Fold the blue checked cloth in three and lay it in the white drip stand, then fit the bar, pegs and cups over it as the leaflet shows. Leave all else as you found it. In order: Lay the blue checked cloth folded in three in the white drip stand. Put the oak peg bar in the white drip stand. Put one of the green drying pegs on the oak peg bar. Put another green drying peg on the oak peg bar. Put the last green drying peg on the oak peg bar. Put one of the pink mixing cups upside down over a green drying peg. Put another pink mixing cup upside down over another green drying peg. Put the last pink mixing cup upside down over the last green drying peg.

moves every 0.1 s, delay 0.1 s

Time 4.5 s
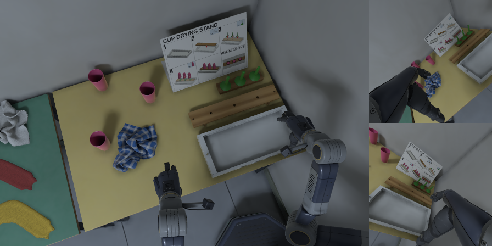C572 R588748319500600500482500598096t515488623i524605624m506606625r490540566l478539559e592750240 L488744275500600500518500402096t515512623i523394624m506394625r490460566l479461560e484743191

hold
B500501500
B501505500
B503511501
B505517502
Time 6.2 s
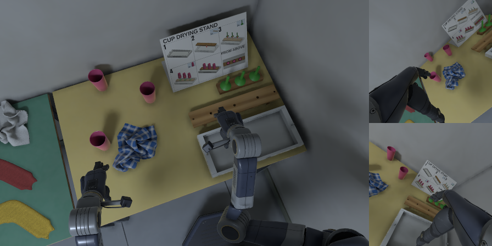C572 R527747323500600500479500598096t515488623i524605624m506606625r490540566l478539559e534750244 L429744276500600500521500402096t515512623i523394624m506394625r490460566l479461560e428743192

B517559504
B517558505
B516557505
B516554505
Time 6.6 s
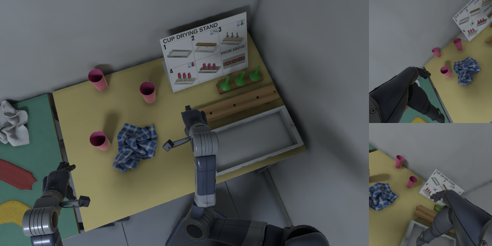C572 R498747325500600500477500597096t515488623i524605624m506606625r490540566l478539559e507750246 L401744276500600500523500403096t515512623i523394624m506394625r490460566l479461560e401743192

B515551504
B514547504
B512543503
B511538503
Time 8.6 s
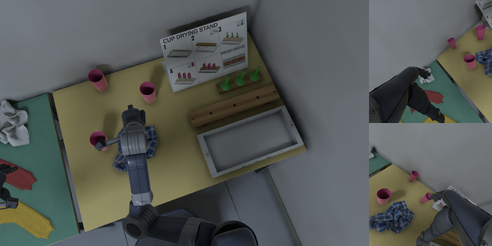C572 R452747326500600500475500597096t515488623i524605624m506606625r490540566l478539559e462750247 L356744275500600500525500403096t515512623i523394624m506394625r490460566l479461560e358743191

R500498501501500500500
R500494506503499501500e502501507
R500490512505497501500e505503514
R499487517508496501500e508505520
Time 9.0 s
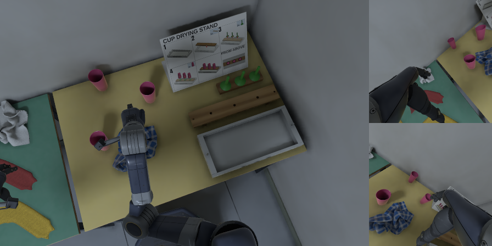C572 R451746327500600502475498597096t515488623i524605624m506606625r490540566l478539559e462750248 L356744274500600500525500403096t515512623i523394624m506394625r490460566l479461560e358743191

R498484522510495501500e510506524
R497482525511494501500e513507528
R497481527512492500500e518508532
R497483529512491499500e523509535
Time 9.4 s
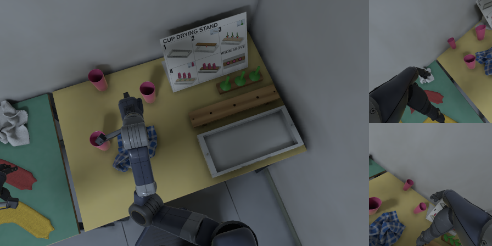C572 R450740337499599515467485593096t515488623i524605624m506606625r490540566l478539559e467753258 L356744275500600500525500403096t515512623i523394624m506394625r490460566l479461560e358743191

R498488529512490498500e527510536
R498495528510489497500e532511536
R499502527508488496500e537511536
R502511526506488496500e541512533
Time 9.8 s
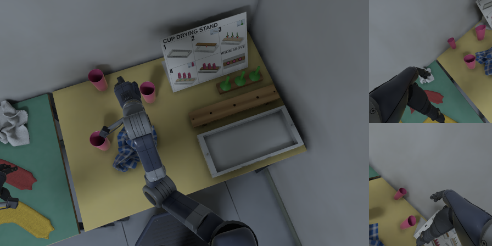C572 R448735350499595531453472584096t515488623i524605624m506606625r490540566l478539559e478756274 L356744275500600500525500403096t515512623i523394624m506394625r490460566l479461560e358743191

R505521525503488495500e545512530
R509531523500488495500e548511526
R514540520497490495500e549511522
R519547516494491496500e549510517
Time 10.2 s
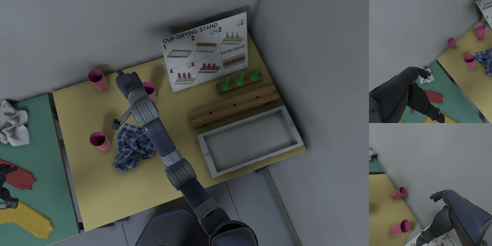C572 R450743362501593536437473573096t515488623i524605624m506606625r490540566l478539559e497761287 L356744275500600500525500403096t515512623i523394624m506394625r490460566l479461560e358743191

R523550513491492497500e549508513
R527551510490494498500e547507508
R530552506489497499500e543507504
R531549502488498501500e539506501
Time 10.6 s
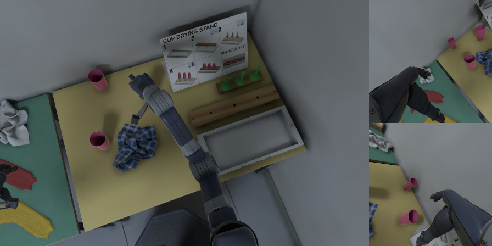C572 R459765368504597525428485567096t515488623i524605624m506606625r490540566l478539559e518765293 L356744275500600500525500403096t515512623i523394624m506394625r490460566l479461560e358743191

R530544500488499502500e535505499
R527539498490500502500e530504498
R524532497491501502500e524503497
R520524496493501502500e518502497
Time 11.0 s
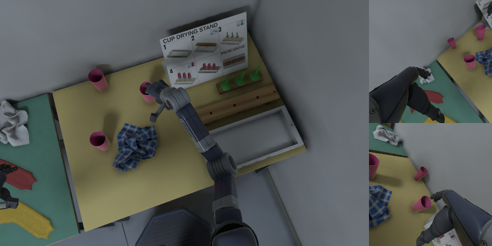C572 R471785368502600508427496568096t515488623i524605624m506606625r490540566l478539559e534767292 L356744275500600500525500403096t515512623i523394624m506394625r490460566l479461560e358743191

R515517496495501501500e512501497
R509510497497501501500e507500499
hold
hold
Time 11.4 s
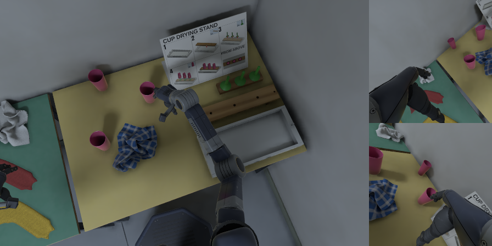C572 R477793366500600500428500569096t515488623i524605624m506606625r490540566l478539559e540768291 L356744275500600500525500403096t515512623i523394624m506394625r490460566l479461560e358743191

hold
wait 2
R502498499
hold
R502499499
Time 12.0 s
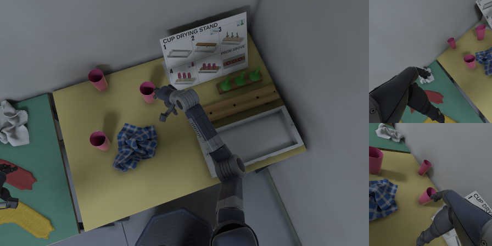C572 R477793366500600500428500569096t515488623i524605624m506606625r490540566l478539559e540768291 L356744275500600500525500403096t515512623i523394624m506394625r490460566l479461560e358743191

hold
hold
Rt500507501i500489501m500493500 L509505508500502500500t500493501i500511501m500508500
Rt500512501i500485501m500488500 L517511517500504500500t500488501i500515501m500512500
Rt500513501i500487500m500488500 L525517527500505500500t500487501i501513500m500512500
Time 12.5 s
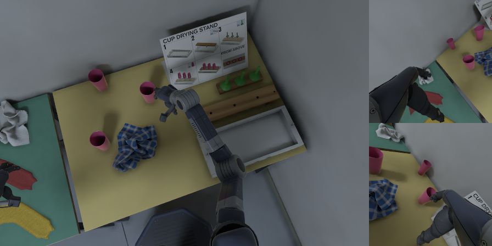C572 R477793366500600500428500569093t515492624i524598626m506602625r490540566l478539559e540768291 L358745277501600500523500403092t515508624i523402626m506399625r490460566l479461560e358744192

Rt500512500i500489500m500488500 L530520533501506500500t500488500i501511500m500512500
Rt500513500i500488500m500488500 L534523537501508500500t500487500i500512500m500512500e501509529
Rt500512500i500488500m500488500 L535525539501509501500t500488500i500512500m500512500e502507531
Rt500512500i500488500m500488500 L536526540501508501500t500488500i500512500m500512500e503507533
